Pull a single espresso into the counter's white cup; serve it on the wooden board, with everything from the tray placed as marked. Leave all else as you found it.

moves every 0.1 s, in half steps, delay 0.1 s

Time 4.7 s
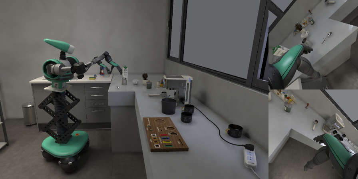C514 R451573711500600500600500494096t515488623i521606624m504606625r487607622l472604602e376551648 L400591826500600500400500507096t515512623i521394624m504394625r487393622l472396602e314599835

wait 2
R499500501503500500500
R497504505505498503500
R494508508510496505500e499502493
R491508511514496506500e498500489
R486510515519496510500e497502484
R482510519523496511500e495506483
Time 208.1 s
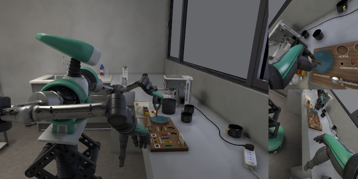C514 R499585378500600500544500590096t515488623i521606624m504606625r487607622l472604602e409541354 L542602525502600500415502448000t515464625i516443626m507455565r490458558l478459552e472587572

L511518410503494497500
L508528440501496499500
L503536470
L500526492
hold
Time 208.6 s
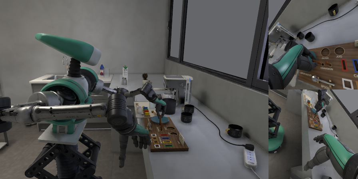C514 R499585378500600500544500590096t515488623i521606624m504606625r487607622l472604602e409541354 L544609509503600502417504444000t515464625i516443626m507455565r490458558l478459552e477590562

hold
hold
L500500500
L500504500
L499508501
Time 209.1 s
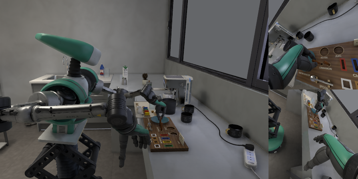C514 R499585378500600500544500590096t515488623i521606624m504606625r487607622l472604602e409541354 L544609509503600502417504444000t515464625i516443626m507455565r490458558l478459552e477590562

L499508501
L500508500
L500508500
L500508500
L500508500
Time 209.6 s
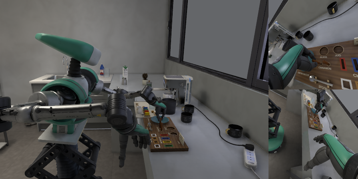C514 R499585378500600500544500590096t515488623i521606624m504606625r487607622l472604602e409541354 L544611509503600502417504444000t515464625i516443626m507455565r490458558l478459552e476591562

L500510500
L500510500
L499510501
L499510501
L500508500
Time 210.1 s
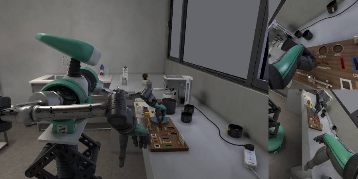C514 R499585378500600500544500590096t515488623i521606624m504606625r487607622l472604602e409541354 L544614509503600502417504444000t515464625i516443626m507455565r490458558l478459552e475593562

L500506500
hold
hold
hold
Lt501495499i501504499
Lt499500500i500501500
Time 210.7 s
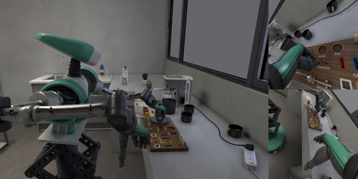C514 R499585378500600500544500590096t515488623i521606624m504606625r487607622l472604602e409541354 L544615509503600502417504444000t515464625i516443626m507455565r490458558l478459552e475593562

Lt500501500i500499500
Lt500502500i500499500
Lt501502500i500498500
Lt500503500i499497500
Lt500507499i499492499m500500502r500500502l500500502
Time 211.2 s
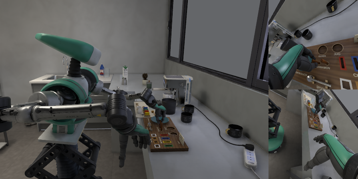C514 R499585378500600500544500590096t515488623i521606624m504606625r487607622l472604602e409541354 L544615509503600502417504444005t515467625i516440626m507455565r490458558l478459552e475593562

L500498500t500507499i499492499m500501506l500500503
Lr500503504l501502505
Lt500502500m499499504r500503504l500501503
Lm499500502
Lm500500502r500500502l500500502
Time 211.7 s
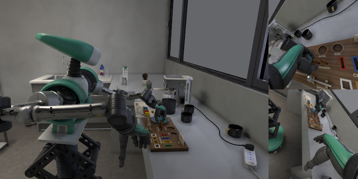C514 R499585378500600500544500590096t515488623i521606624m504606625r487607622l472604602e409541354 L544615509503600502417504444015t515474624i515432625m506455571r490461563l478460557e475593562

L500490500m500500502
L500474500m500500502r500499501
L500460508r500499501
L497456527501500501500r500499501l501501501e505476517
L495470555507502505500m500501501r500499501
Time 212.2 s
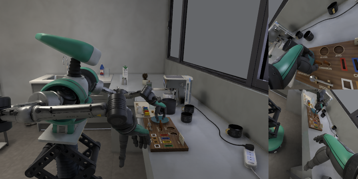C514 R499585378500600500544500590096t515488623i521606624m504606625r487607622l472604602e409541354 L544609511503600502417504444015t515474624i515432625m506456573r490460565l478460559e476590563

L497492583509504508500r500500501
L494510602512504508500m500500501r500500501
L494516610512504508500
L491516610514506509500
L494514610514506509500e454480563
